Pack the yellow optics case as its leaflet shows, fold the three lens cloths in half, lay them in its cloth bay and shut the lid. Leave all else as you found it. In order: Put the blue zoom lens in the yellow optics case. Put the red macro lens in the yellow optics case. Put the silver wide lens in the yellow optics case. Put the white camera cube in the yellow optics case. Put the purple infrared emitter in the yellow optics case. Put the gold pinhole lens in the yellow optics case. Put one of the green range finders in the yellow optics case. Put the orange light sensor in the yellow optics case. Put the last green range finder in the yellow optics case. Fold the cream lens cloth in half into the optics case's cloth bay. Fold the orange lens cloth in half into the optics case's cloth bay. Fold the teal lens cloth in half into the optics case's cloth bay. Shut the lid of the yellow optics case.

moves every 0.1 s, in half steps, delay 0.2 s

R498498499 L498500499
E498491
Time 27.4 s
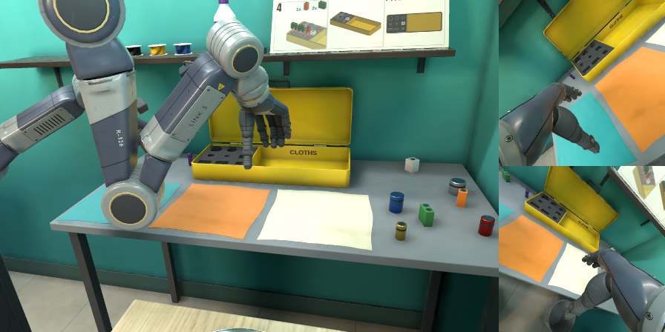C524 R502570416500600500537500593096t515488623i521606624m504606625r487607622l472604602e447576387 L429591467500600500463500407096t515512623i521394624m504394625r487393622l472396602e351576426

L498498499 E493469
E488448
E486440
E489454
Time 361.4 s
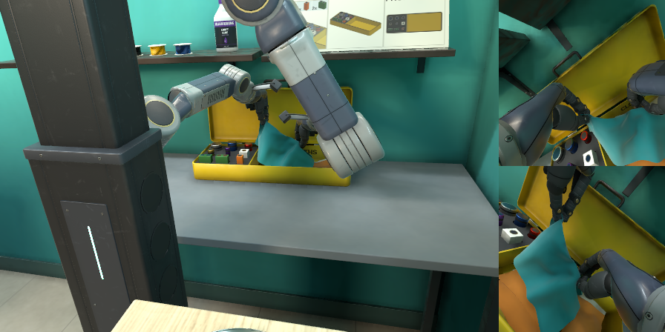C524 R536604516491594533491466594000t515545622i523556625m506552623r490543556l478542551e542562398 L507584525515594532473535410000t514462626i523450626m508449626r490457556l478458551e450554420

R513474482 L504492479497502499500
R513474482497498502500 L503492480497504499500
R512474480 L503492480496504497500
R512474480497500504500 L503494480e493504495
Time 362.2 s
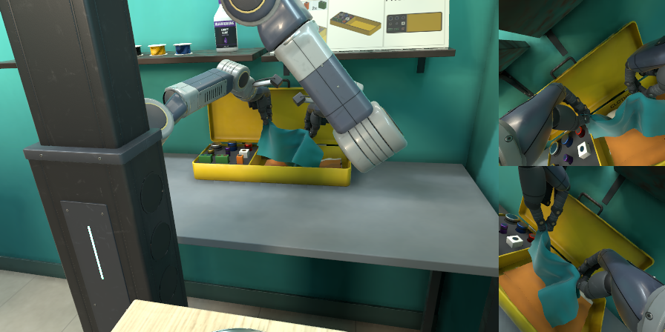C524 R543593508486594530491469595000t515545622i523556625m506552623r490543556l478542551e548557391 L510581516517595527469531410000t514462626i523450626m508449626r490457556l478458551e447555416

R513474482 L503492480497502499500
R510474481498500501500 L503494480497504499500
R510474481497500499500 L503494480497504499500
R510474481 L503492480497502499500
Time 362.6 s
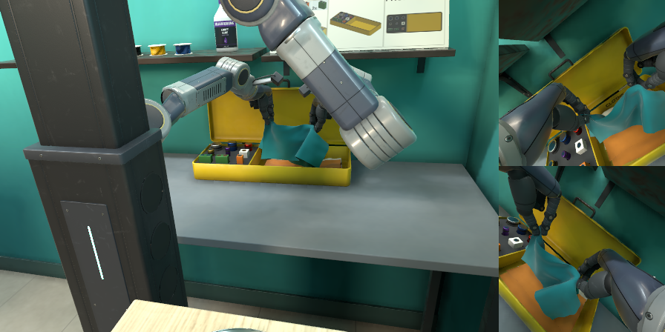C524 R546587503485595528491470595000t515545622i523556625m506552623r490543556l478542551e550554388 L511580512518595525467530410000t514462626i523450626m508449626r490457556l478458551e447554414

R510474481498500501500 L503492480497502499500
R512476480497500502500 L503494480497504499500
R510478481 L502494483
R507482484498500501500 L501494486497502499500
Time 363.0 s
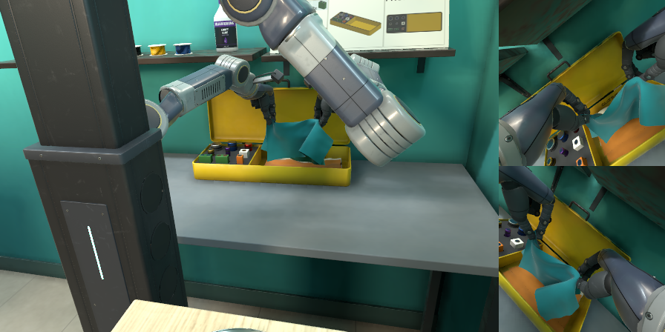C524 R548582499485595526492472596000t515545622i523556625m506552623r490543556l478542551e551551385 L512579507519595523465528411000t514462626i523450626m508449626r490457556l478458551e446554412

R503486489 L500496488
R502490495
R501494497 L498498497
hold
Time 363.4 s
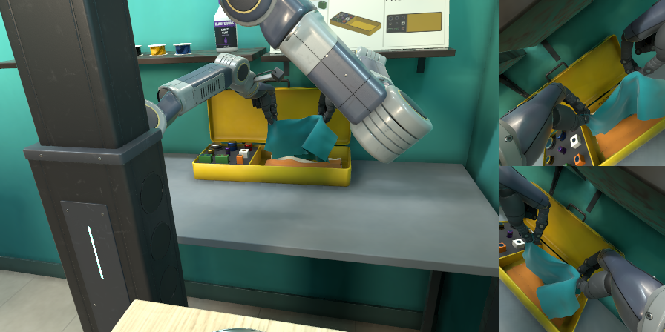C524 R550578496484595525492473596000t515545622i523556625m506552623r490543556l478542551e552549383 L513578505520596521464527411000t514462626i523450626m508449626r490457556l478458551e446554410

hold
hold
hold
hold
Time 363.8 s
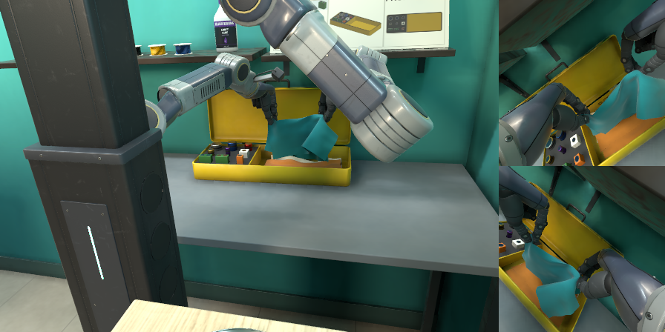C524 R550578496484596525492473596000t515545622i523556625m506552623r490543556l478542551e553549383 L513578504520596521464527411000t514462626i523450626m508449626r490457556l478458551e446553410

hold
hold
hold
hold
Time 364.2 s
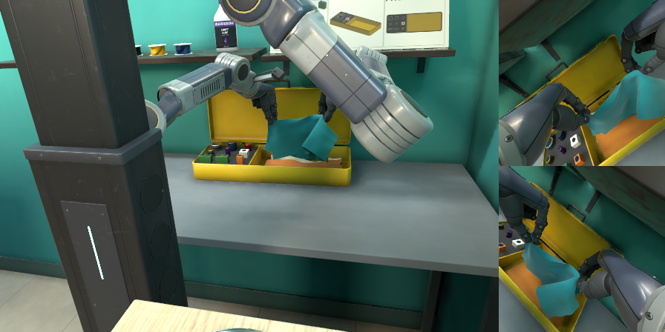C524 R550578496484596525492473596000t515545622i523556625m506552623r490543556l478542551e553549383 L513578504520596521464527411000t514462626i523450626m508449626r490457556l478458551e446553410

hold
hold
R501500497499502498500 L499498498
R503500496501502497500 L500496500499502498500
R503500496501502497500 L502496499
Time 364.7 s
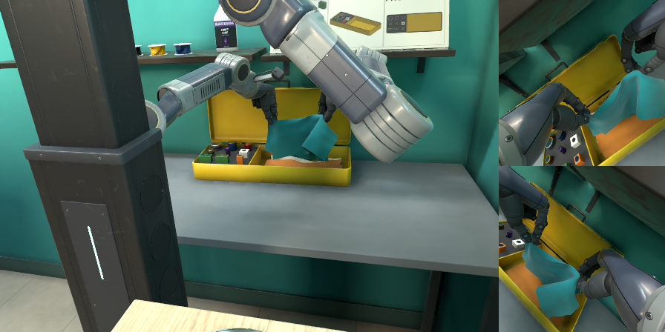C524 R551578496484596525492474596000t515545622i523556625m506552623r490543556l478542551e553549383 L513578504520596521464527411000t514462626i523450626m508449626r490457556l478458551e446553410

R503502496500504496500 L501496497
R503504498502504495500 L501496497
R505504497502504495500 L502496499
R506504494500504496500 L502496499
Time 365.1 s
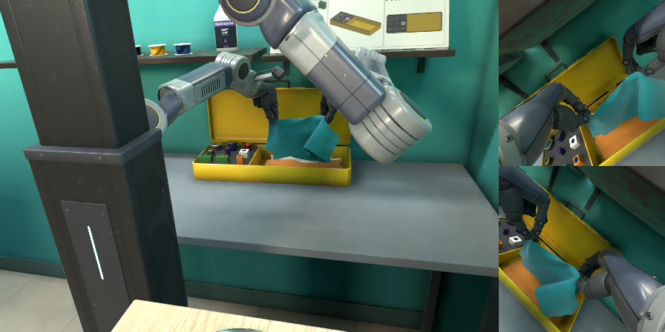C524 R552579496488596526493474596000t515545622i523556625m506552623r490543556l478542551e552549382 L514578504521596520464527411000t514462626i523450626m508449626r490457556l478458551e446553410

R504502495500504496500 L503494498502502499500
R505502497500504496500 L503494496
R505502497502504495500 L501496497
R505504497502504495500 L503496498499500498500
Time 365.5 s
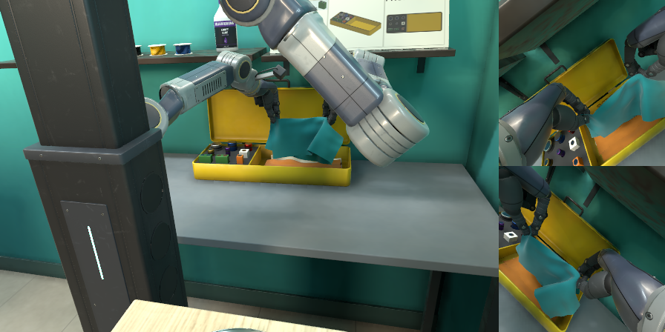C524 R554580495492596526495473596000t515545622i523556625m506552623r490543556l478542551e551550381 L515577504521596521463527411000t514462626i523450626m508449626r490457556l478458551e447553410

R505504497500504496500 L503496498
R505504497500504496500 L503496496
R503502496500504496500 L501496497500502500500
R503500496500502496500 L501496497
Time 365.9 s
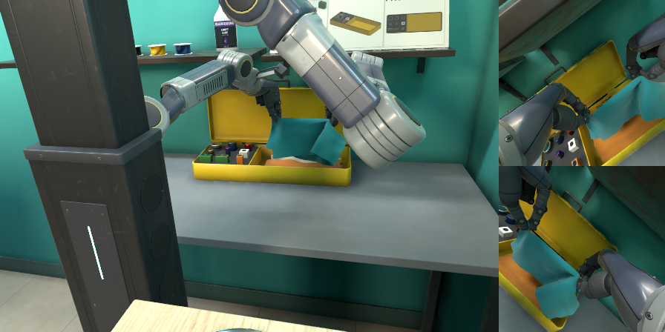C524 R556581495496596527498473596000t515545622i523556625m506552623r490543556l478542551e549550380 L516576504522595520463527411000t514462626i523450626m508449626r490457556l478458551e447552410

R501500497
R501500497501502497500 L499498498
hold
hold
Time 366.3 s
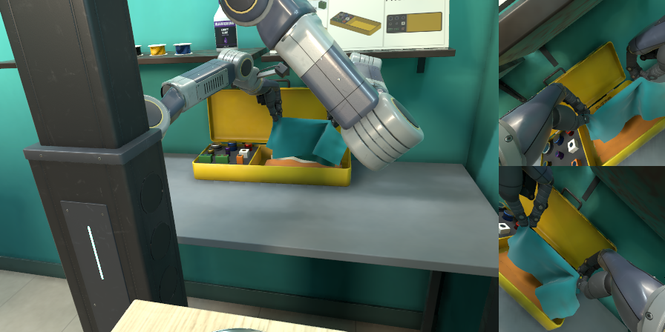C524 R556582494499596527498473596000t515545622i523556625m506552623r490543556l478542551e548551380 L516576504522596520462527412000t514462626i523450626m508449626r490457556l478458551e448552410

L497498499
hold
hold
hold
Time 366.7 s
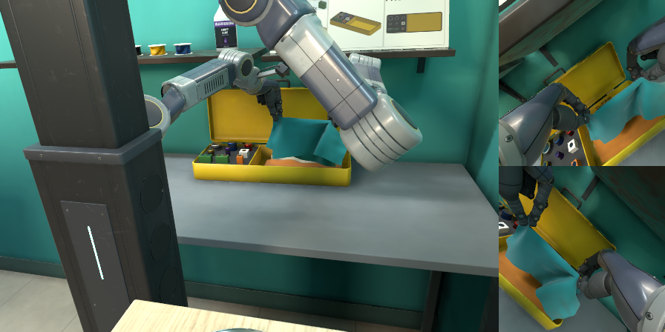C524 R557582494499596527499473596000t515545622i523556625m506552623r490543556l478542551e548551380 L516576504522596520462527412000t514462626i523450626m508449626r490457556l478458551e448552410

hold
hold
hold
hold
